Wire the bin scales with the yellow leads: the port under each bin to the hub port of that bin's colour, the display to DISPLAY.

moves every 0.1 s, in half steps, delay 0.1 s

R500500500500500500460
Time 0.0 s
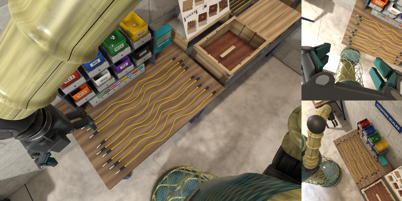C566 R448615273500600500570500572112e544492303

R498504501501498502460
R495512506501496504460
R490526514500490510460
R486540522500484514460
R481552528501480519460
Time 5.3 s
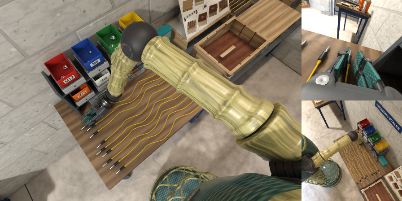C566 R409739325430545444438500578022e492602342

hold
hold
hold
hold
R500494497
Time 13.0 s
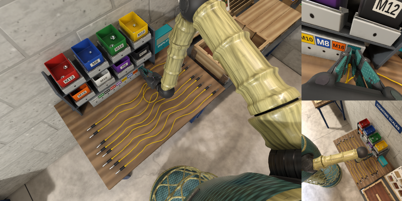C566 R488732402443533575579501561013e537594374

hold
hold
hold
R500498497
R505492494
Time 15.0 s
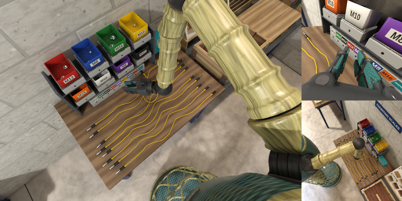C566 R465720367413544522524500597025e524576364

R447500447499462498500
R447498447500462500500
R447498449500462500500
R447500449500462500500
R448500448500462500500
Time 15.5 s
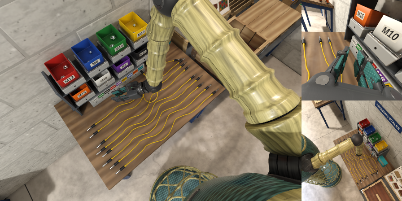C566 R450720353411545490488500599025e516575359

R449498446498462501500
R449500446500464500500
R448502448500464500500
R448506448499466498500
R451514449500470500500
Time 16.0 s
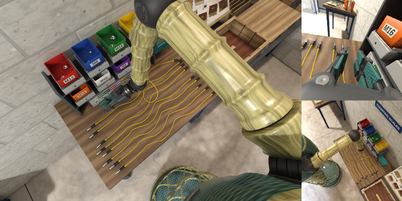C566 R436721339420544459455500589025e504577350

R451524449500476500500
R456530453500482500500
R460532457500486500500
R468528466500490500500
R478520476500494500500
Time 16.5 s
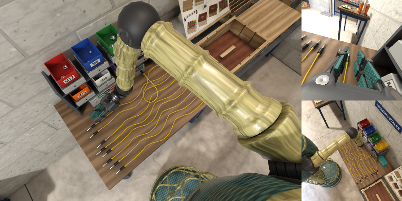C566 R423728327430545444438500578025e493586341

R488510487
R497504495
hold
hold
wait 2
R495506496500498500500
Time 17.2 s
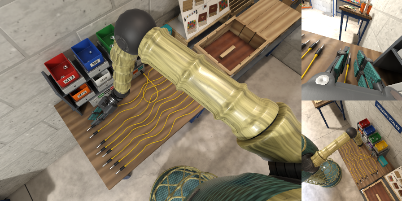C566 R421730324431545443437500577025e490590339

R490514493e498518501
R487522489
R487526489
R491526491
R497522495
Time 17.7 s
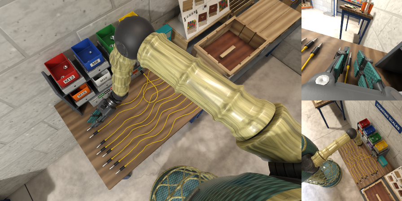C566 R419736322431545443436500577025e489594338

R499516498
R500512500
R500506500
hold
hold
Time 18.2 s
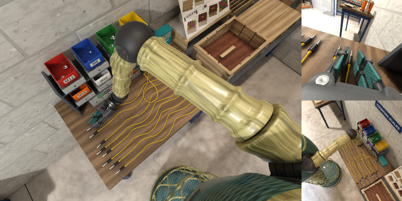C566 R418739322431544443436500577025e489598338

R500502500500500500475
hold
hold
hold
R500500497
R500492497
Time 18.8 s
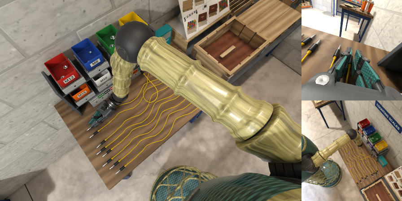C566 R418739322431544443436500577013e489599338

R500484497
R500472500500504500500
R501466502500510500500
R502464503500518500500
R502466503500524500500
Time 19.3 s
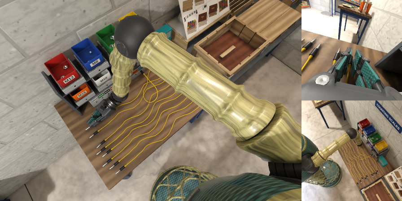C566 R418733322429545445439500579013e490593339

R503472505500530500500
R505476507500534500500
R505480504500536500500
R506480505500536500500
R506480505500536500500
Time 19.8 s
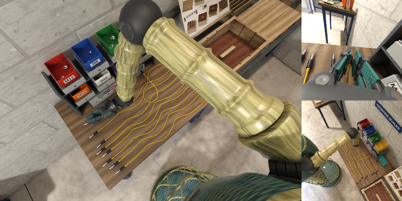C566 R419726323416545468464500593013e495583342

R505480507500536500500
R507482507500538500500
R514486510500538500500
R522490514500536500500
R529492516500536500500
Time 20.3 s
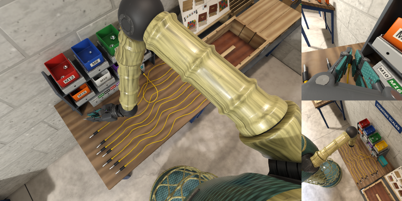C566 R422721325411545499499500600013e495578341

R534496520500538500500
R536498523501538502500
R539500524501538502500
R539500524500538500500
R539500524500538500500
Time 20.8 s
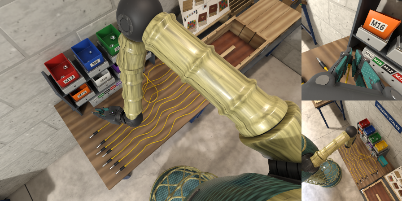C566 R431720331415544529533500594013e494578340

R541500523500536500500
R544502527500534500500
R550504536500530500500
R558504547500524500500
R563504558500520500500
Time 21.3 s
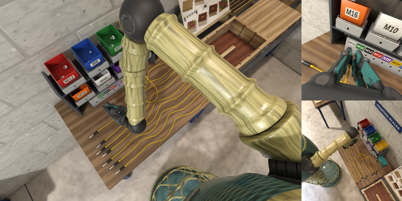C566 R444720338429545555561500579013e496581343

R571506565500514500500
R574508570502512499500
R577508573502510499500
R577506573500510500500
R577506573500510500500e556502544
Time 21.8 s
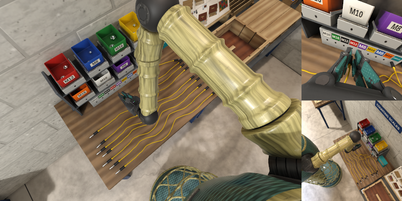C566 R463722356438545564572500570013e506582353

R573506571500508500500
R567506570500506500500
R558504567500506500500
R545500559
R533500550
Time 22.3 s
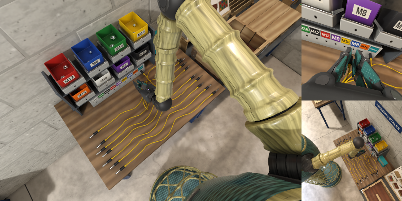C566 R482724376442545568576500565013e520581363

R523500535502500499500
R515498521
R506498508
hold
hold
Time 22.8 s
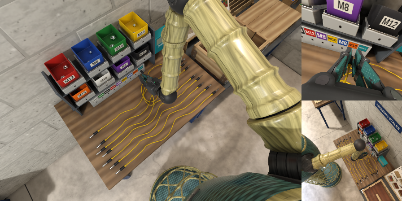C566 R488724384443545569577500564013e526580366

hold
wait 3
R497498500
hold
hold
hold
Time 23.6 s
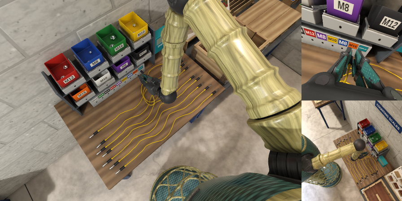C566 R488724384443545569577500564013e525580366

R500500500
R497508502
R493518507
R489526513500502500500
R486532515
R486526515
